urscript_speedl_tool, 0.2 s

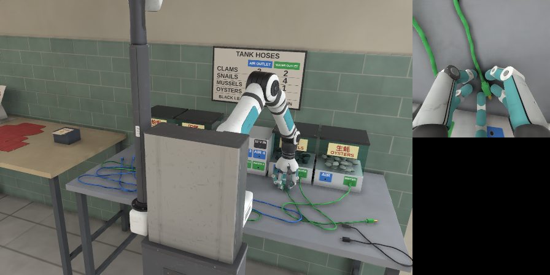R 395 735 1385, 0 100 0, -48 0 88, 39, tips 0 -27 147, 24 -8 146, 16 22 147, -16 22 147, -25 -8 146. Base. Camera 751, 1 34 94, 100 -2 0

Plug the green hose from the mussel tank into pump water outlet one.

speedl(in_tool([0.000, 0.000, 0.000, 0.00, 0.00, 0.00]), a=5)
rq_move(193)
set_thumb([0.000, 0.000, 0.000])
set_index([0.000, 0.000, 0.000])
set_middle([-0.006, -0.015, -0.005])
set_ring([0.002, -0.015, -0.004])
set_little([0.000, 0.000, 0.000])
set_base([0.000, 0.000, 0.00])
